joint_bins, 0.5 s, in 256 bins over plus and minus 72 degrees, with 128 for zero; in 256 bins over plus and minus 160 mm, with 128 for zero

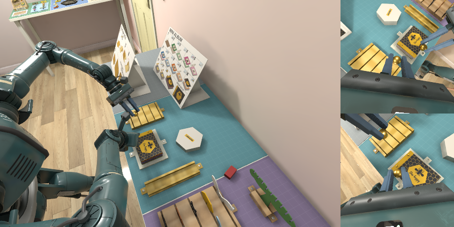R joints 106 23 -118 118 -121 36 55, 422 47 88, 33 53 -78, 85 -52 1, 22. L joints 90 65 -99 117 -86 40 -12, 466 156 110, 34 -59 -74, -87 -50 0, 22. Torso joints 354. Base. Camera 440 -427 711, 21 63 -75, 92 -39 -7

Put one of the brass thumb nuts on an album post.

124 127 127 127 122 126 130 45 128 128 128 128 128 128 128 45 128 128 128 128
